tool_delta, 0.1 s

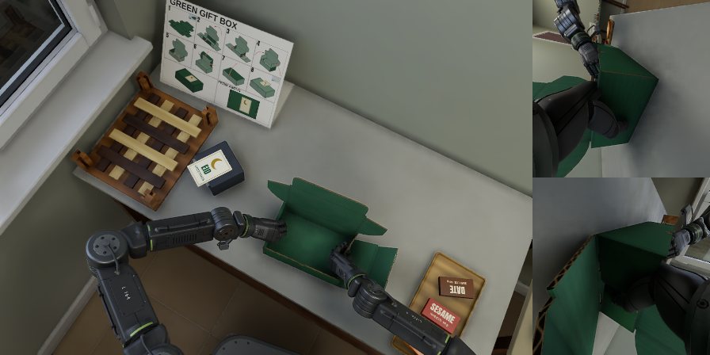R 225 1284 293, 34 59 73, -94 18 29, 0, tips 13 31 104, 20 44 106, 4 40 104, -10 35 101, -24 40 92. L 28 1288 363, 35 81 46, -87 11 47, 8, tips 8 -29 103, 17 -49 104, 4 -49 105, -10 -49 102, -23 -50 92. Base. Camera 1316, 0 93 38, 100 0 0

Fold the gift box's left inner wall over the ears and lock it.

R501500502500500500501t500517493i497491497m499498499r502497498l500500500 L505501509510499500492t505493499i500499500m500500500r500500500l500500500 B500500500
